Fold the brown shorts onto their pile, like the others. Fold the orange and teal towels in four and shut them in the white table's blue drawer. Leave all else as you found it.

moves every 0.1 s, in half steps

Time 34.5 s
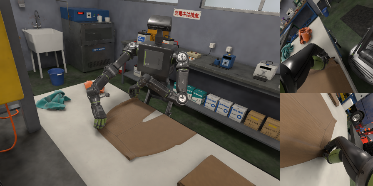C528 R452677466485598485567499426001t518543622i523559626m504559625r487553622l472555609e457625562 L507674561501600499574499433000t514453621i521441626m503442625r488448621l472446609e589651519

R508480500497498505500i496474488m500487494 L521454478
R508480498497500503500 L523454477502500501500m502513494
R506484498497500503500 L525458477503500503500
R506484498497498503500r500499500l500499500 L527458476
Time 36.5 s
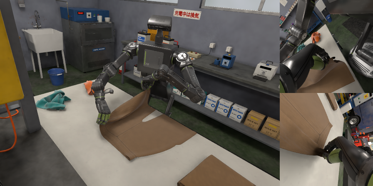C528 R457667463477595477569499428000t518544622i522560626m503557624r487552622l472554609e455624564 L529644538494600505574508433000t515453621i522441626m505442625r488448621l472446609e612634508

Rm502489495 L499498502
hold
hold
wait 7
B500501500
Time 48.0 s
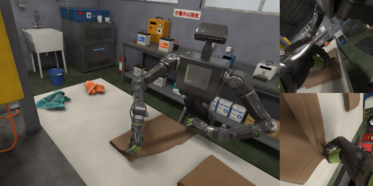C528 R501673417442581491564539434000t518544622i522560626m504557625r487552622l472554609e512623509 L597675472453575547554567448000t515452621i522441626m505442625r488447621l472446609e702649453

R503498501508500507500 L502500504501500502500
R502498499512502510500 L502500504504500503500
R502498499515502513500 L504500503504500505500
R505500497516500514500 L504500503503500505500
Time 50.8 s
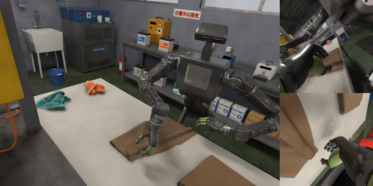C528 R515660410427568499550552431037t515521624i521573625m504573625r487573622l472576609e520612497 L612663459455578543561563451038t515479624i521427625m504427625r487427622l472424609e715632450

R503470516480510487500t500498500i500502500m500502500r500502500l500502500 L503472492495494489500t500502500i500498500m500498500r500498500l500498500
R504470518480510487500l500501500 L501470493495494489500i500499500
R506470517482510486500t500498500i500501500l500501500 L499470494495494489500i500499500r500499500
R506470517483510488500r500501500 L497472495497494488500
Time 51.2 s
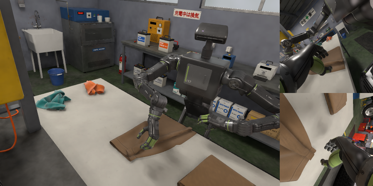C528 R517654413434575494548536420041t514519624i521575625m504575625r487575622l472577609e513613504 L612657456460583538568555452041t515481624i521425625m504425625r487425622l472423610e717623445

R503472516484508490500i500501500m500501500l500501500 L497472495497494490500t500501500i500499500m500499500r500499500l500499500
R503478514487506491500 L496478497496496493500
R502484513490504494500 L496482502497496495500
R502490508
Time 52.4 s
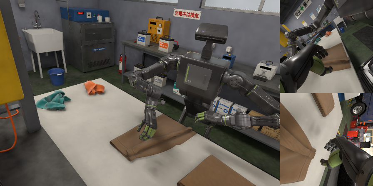C528 R516649422445583487549519415039t515521624i521575625m504575625r487575622l472576609e505616517 L605652452470590531575542449046t515483624i521423625m504423625r487423622l472420610e708627437

R472498565494498474500t500509499i500495500 L425490474480510483500t500502500
R472502570495496471500t499500501m500497500r500497500l500497500 L419490475478510482500t500503500i500497500m500498500r500497500l500498500
R475502568495496471500t500509498i500495499m500497499 L418490478478510482500t500502500
R479502566493496472500t500499500i500498500m500497500r500497500l500497500 L420492481478510482500t500503500i500497500m500497500r500497500l500497500
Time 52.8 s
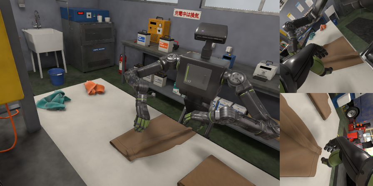C528 R511650436464591482554505416028t515527624i521569625m504571625r487571622l472573609e498619535 L588651446485597518574523437051t515486624i521420625m504421625r487420622l472418610e681636425

R482504562495496471500t501507499i500497500m500498500e484504577 L422494487478510482500t500502500
R484506559495496471500t500498502i500499501m500498501r500497500l500497500e490502570 L425494492478510482500t500502500i500498500m500497500r500498500l501498500
R486508554495496471500t500507498i500496499m500497499 L427494496478510482500
R490510552495496471500t499498501i500498500m500497500r500497500l500497500 L428496499478512482500t500502500i500498500m500498500r500498500l500498500
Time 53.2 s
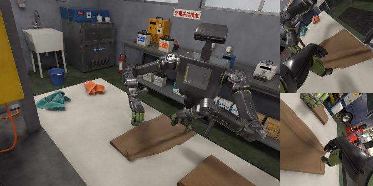C528 R508652448485596477556489418022t515530624i521566625m504568625r487568622l472570609e496620551 L571651443501600502571501429056t515488624i521418625m504417625r487417622l473415610e654633419

R494512547495496471500t500506498i500497499m500498499 L433498504478512482500t500502500
R499514543496496473500t500498502i500499501m500498501r500497500l501496500 L435500508478510482500t500502500i500498500m500498500r500498500l500498500
R503522538498496474500t501508498i500496499m500498499 L433512513482510482500
R507534537502494477500t500499501i500499501m500498501r500496500l500496500 L429530519485510483500t500502500i500498500m500498500r500498500l500499500
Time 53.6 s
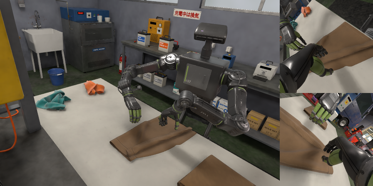C528 R508655457503596473555476420017t515532624i521564625m504565625r487565622l472567609e497623562 L558651443514598487564481425059t515490624i521416625m504416625r487416622l472412610e631626420

R510550533503492479500t500505499i500497500m500498500 L432550524486508485500
R510562529503490479500t501516494i500492497m500495498r500497500l500498500 L443562524486508485500
R510564520503492483500t500501500i500498500m500499500 L463564516490506489500
R507560510502496490500t501509497i500494498m500497499 L486558507495504494500
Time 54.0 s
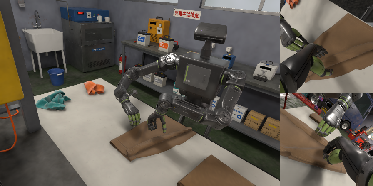C528 R510668464522594476555467423001t516544621i521557624m504561624r487561622l472563609e500629565 L544665448526593475555464424062t515492624i521415625m504414625r487414622l472412610e615625428

R506552504500498496500t499494502i500503501m500501501 L501548502496502497500
R507542501t501508497i500496498m500497499 L504536500
R505522502t499490503i500504502m500500501 L503518501
R501506502
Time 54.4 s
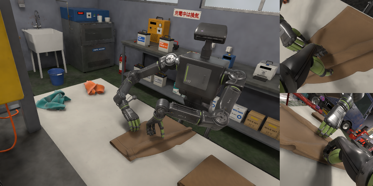C528 R510678464525594476555466424000t516543621i521557624m504560624r487561622l472563609e502634564 L544673448528592473554462424062t515492624i521415625m504414625r487414622l472412610e614628430

L503498501
hold
Rt500497501
Rt500496501 L503498501
hold
R504498500 L504498500
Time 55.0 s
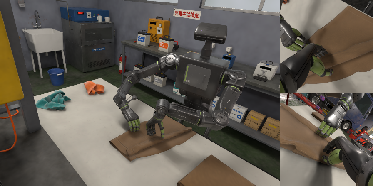C528 R510678464525594476555466424011t515534624i521560626m504561625r487561622l472563609e502634564 L544673448527592473554462424062t515492624i521415625m504414625r487414622l472412610e615628430

Rt500497501
Rt500497501
Rt500497501
hold
R502500499
L502500499
R503500501
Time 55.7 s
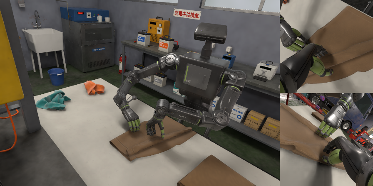C528 R510678464525594476555466424012t515533625i521560626m504561625r487561622l472563609e502634564 L544673448527592473554462424062t515492624i521415625m504414625r487414622l472412610e615628430

R503500501 L504500500
L504500500
R503500501 L504502498
R503502501
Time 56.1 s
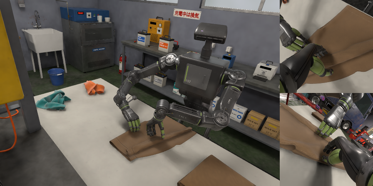C528 R510678464525594476555466424012t515534624i521560626m504561625r487561622l472563609e502634564 L544674448527592473554462424062t515492624i521415625m504414625r487414622l472412610e615629430

Rt500496501 L504500500
L504500500
L503502501
hold
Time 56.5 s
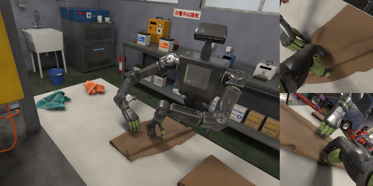C528 R510678464525594476555466424012t515534625i521560626m504561625r487561622l472563609e502634564 L544675448527592473554462424062t515492624i521415625m504414625r487414622l472412610e615629430

Rt500496500 L502500499
L504500498
Rt500495501
Rt500495501 L503498501
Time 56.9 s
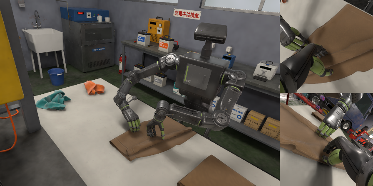C528 R510678464525594476555466424012t515533624i521560626m504561625r487561622l472563609e502634564 L544675447527592473554462424062t515492624i521415625m504414625r487414622l472412610e616629430

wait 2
L503500501
L503502501
L501506502
L501506502
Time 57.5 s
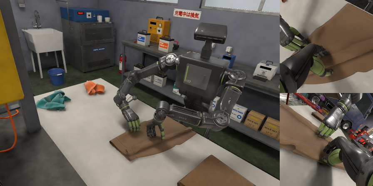C528 R510678464525594476555466424012t515533624i521560626m504561625r487561622l472563609e502634564 L544676448527592473554462424062t515492624i521415625m504414625r487414622l472412610e615629430

L501504502
L503502501
L503502501
Rt500495502
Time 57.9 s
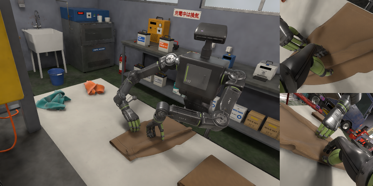C528 R510678464525594476555466424012t515533624i521560626m504561625r487561622l472563609e502634564 L544677448527592473554462424062t515492624i521415625m504414625r487414622l472412610e615630431

L506500495
L514500487
Rt500495501 L519500480
L520500477
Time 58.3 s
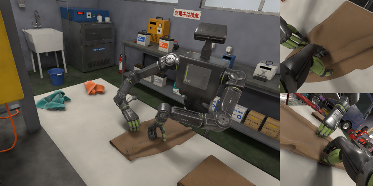C528 R510678464525594476555466424012t515533625i521560626m504561625r487561622l472563609e502634564 L547678444527593473554463424063t515492624i521414625m504414625r487414622l472412610e618630429

L520500477
L518498478
R503500501 L518498478
L518498478m501500501
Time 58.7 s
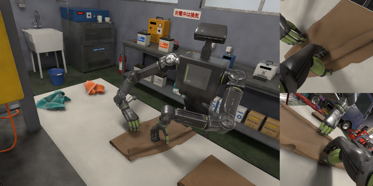C528 R510678464525594476555466424012t515533625i521560626m504561625r487561622l472563609e502634564 L550678440527593474554463424063t515492624i521414625m504414625r487414622l472412610e621630427

Rt500495500 L520500477
L520500477
L520498477m500501500
L518496478m500502500
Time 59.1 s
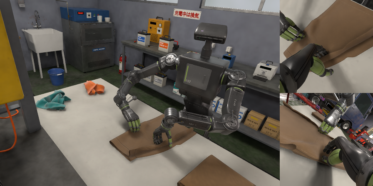C528 R511678464525594476555466424012t515533624i521560626m504561625r487561622l472563609e502634564 L554678435527593474554463424063t515492624i521414625m504413626r487414622l472412610e625630425

L516494479
L516494479
L517494480
L518496478
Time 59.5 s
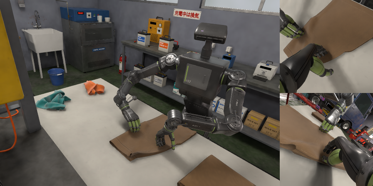C528 R511678464525594476555466424013t515533624i521560626m504561625r487561622l472563609e502634564 L557677430527593474554463424062t515492624i521414625m504415626r487414622l472412610e628630423

L518498478m500499499
Rt499496502 L518500478
L516500483
hold
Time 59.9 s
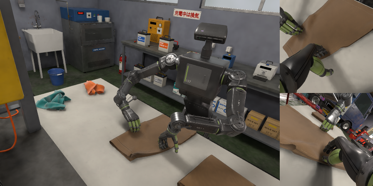C528 R511678464525594476555466424012t515533625i521560626m504561625r487561622l472563609e502634564 L560677425527593474554463424063t515492624i521414625m504414625r487414622l472412610e632629421

hold
hold
R501488502503504501500t500494500i500501500m500501500r500501500l500501500 L505486496502496504500t500501500
R501476502506506504500t500492500i500503500m500503500r500503500l500503500 L506474490504492509500
